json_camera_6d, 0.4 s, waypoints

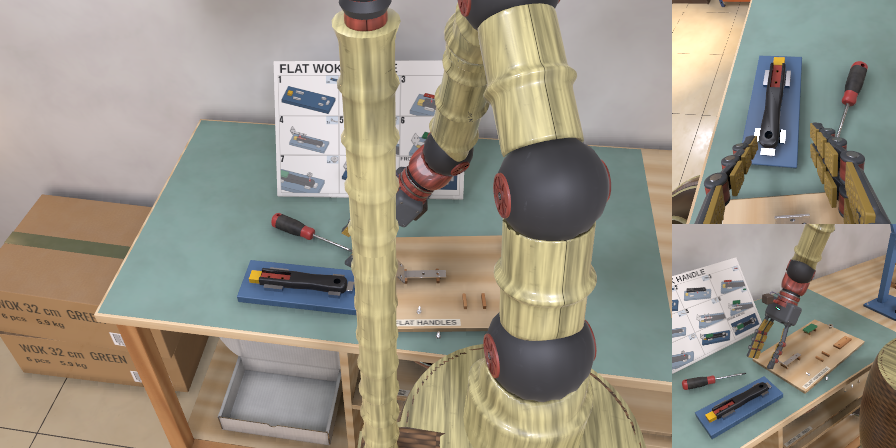R 37 39 1341, -54 58 61, 7 -69 72, 64. Camera 1080, -6 -71 -70
{"arm": {"position": [0.037, 0.039, 1.341], "rotation": [-0.839, -0.433, -0.330, 0.071, -0.688, 0.722], "gripper": 0.064}}

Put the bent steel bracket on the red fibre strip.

{"arm": {"position": [0.124, 0.047, 1.346], "rotation": [-0.664, -0.542, -0.515, 0.017, -0.700, 0.714], "gripper": 0.064}}
